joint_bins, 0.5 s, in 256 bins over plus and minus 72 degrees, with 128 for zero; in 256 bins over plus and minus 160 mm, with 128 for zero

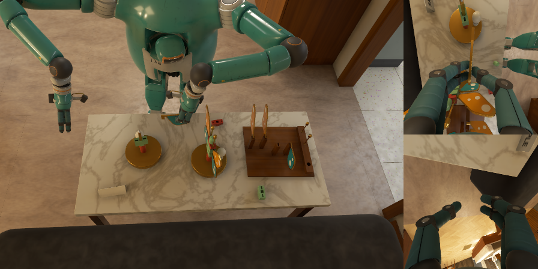R joints 89 93 -95 129 63 -61 43, 429 -358 153, 41 -12 -91, 86 40 33, 35, tips 0 -26 145, 12 26 147, -12 25 147. L joints 99 62 -77 116 104 -71 78, 401 81 241, 2 -26 -97, -100 -8 0, 0, tips 0 8 145, 12 -8 147, -12 -8 146. Torso joints 481. Base. Camera 1024 142 1193, -50 2 -86, -7 100 6

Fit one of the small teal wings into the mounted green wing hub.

128 128 128 128 128 128 128 70 128 128 128 128 128 128 128 128 128 122 104 117 123 99 139 177 0 128 128 128 128 128 128 128 128 128 128 128 128 128
